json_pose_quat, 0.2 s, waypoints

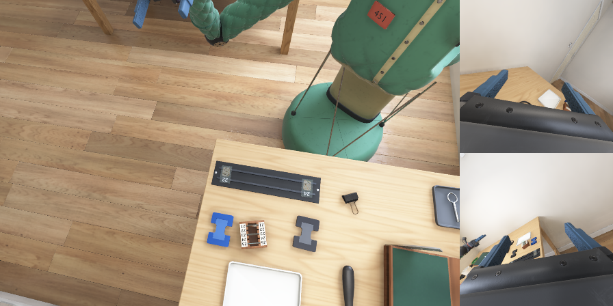R 599 -349 268, 82 57 -7, 51 -79 -34, 110. L 689 459 247, 93 -35 -7, -34 -92 18, 110. Camera 807 92 675, -20 -28 -94, -70 72 -6
{"right": {"position": [0.599, -0.349, 0.268], "rotation": [0.311, -0.726, -0.095, -0.606], "gripper": 0.110}, "left": {"position": [0.689, 0.459, 0.247], "rotation": [0.183, 0.729, -0.065, 0.657], "gripper": 0.110}}

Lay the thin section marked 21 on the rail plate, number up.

{"right": {"gripper": 0.103}}
